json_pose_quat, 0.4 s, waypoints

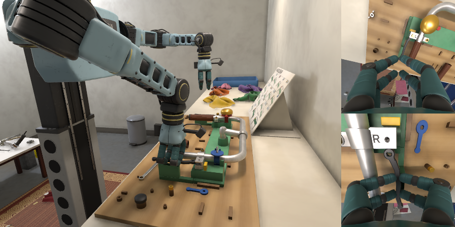R 387 -151 55, -6 -1 -100, 1 -100 0, 3, tips 19 -10 108, 19 9 108, -19 9 108, -19 -10 108. L 404 367 205, 0 0 -100, 25 -97 0, 2, tips 19 11 130, 19 -7 128, -19 -8 128, -19 10 129. Base. Camera 564 -675 364, -30 92 -26, 95 30 -6
{"right": {"position": [0.387, -0.151, 0.055], "rotation": [0.002, 0.999, 0.005, -0.032], "gripper": 0.003, "thumb": [0.019, -0.010, 0.108], "index": [0.019, 0.009, 0.108], "middle": [-0.019, 0.009, 0.108], "ring": [-0.019, -0.010, 0.108]}, "left": {"position": [0.404, 0.367, 0.205], "rotation": [0.002, -0.992, -0.126, 0.002], "gripper": 0.002, "thumb": [0.019, 0.011, 0.130], "index": [0.019, -0.007, 0.128], "middle": [-0.019, -0.008, 0.128], "ring": [-0.019, 0.010, 0.129]}, "base": [0.000, 0.000, 0.000]}

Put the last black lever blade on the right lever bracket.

{"right": {"position": [0.393, -0.151, 0.055], "rotation": [0.002, 0.999, 0.005, -0.031], "gripper": 0.000, "thumb": [0.019, -0.004, 0.104], "index": [0.019, -0.001, 0.100], "middle": [-0.019, -0.001, 0.100], "ring": [-0.019, 0.001, 0.101]}, "left": {"rotation": [0.001, -0.992, -0.127, 0.001], "gripper": 0.000, "thumb": [0.019, -0.015, 0.113], "index": [0.019, 0.026, 0.102], "middle": [-0.019, 0.026, 0.102], "ring": [-0.019, -0.025, 0.103]}}
